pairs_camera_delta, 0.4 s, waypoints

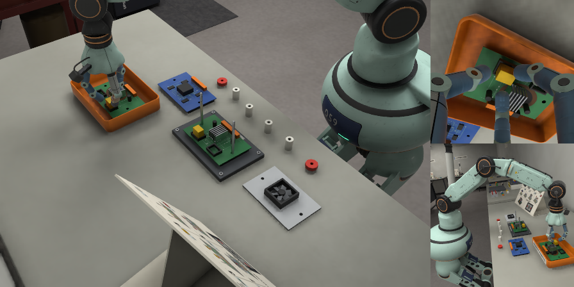R -252 -114 1082, 0 71 70, -55 -59 59, 30, tips 0 -23 147, 20 12 147, -20 12 146. Base. Camera 732, 0 -71 -70

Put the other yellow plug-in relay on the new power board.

position x=+0 y=+9 z=+8 rotation rx=+0.0 ry=+0.1 rz=+0.2 thumb thumb_x=+0 thumb_y=+0 thumb_z=+0 index index_x=+0 index_y=+0 index_z=+0 middle middle_x=+0 middle_y=+0 middle_z=+0 | base forward=+0 left=+0 turn_left=+0.0
